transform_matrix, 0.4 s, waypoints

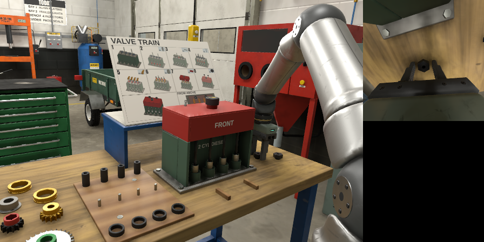R 541 -379 9, 0 0 -100, 99 -17 0, 44. Base. Camera -55 367 366, 80 -54 -26, -55 -83 4
matrix: 0.168 0.986 0.000 0.541 0.986 -0.168 -0.003 -0.379 -0.003 0.000 -1.000 0.009; gripper: 0.044
base: 0.000 0.000 0.000

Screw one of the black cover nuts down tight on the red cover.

matrix: 0.169 0.986 0.001 0.541 0.986 -0.169 -0.004 -0.380 -0.003 0.002 -1.000 0.010; gripper: 0.010
